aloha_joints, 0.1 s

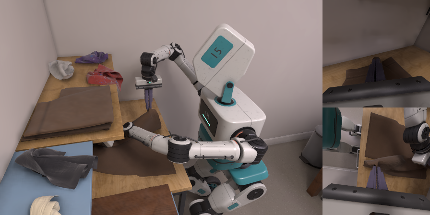R joints 139 35 -111 95 -50 95 -37, 413 -160 967, 0 4 -100, 100 4 1, 4. L joints 99 1 -113 64 -142 34 95, 741 -102 840, 84 -36 -41, -31 -93 18, 2. Torso joints 157. Base. Camera 546 757 1575, -18 -81 -55, -98 20 3
[1.727, 0.022, -1.972, 1.124, -2.485, 0.594, 1.656, 0.02, 2.425, 0.608, -1.931, 1.655, -0.864, 1.659, -0.654, 0.03, 0.157, 0.000, 0.000, 0.000]

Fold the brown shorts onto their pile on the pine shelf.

[1.726, 0.059, -1.962, 1.164, -2.498, 0.624, 1.753, 0.01, 2.428, 0.562, -1.931, 1.641, -0.832, 1.624, -0.631, 0.00, 0.157, 0.000, 0.000, 0.001]
